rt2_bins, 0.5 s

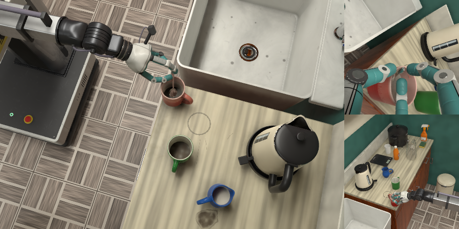R 12 801 125, -4 86 -52, 88 27 38, 19, tips 0 -18 146, 15 9 146, -14 9 146. Camera 378 922 1074, -24 -8 -97, -28 96 -1

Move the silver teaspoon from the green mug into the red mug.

0 129 96 137 139 128 128 202 128 122 127 132 130 128 123 131 128
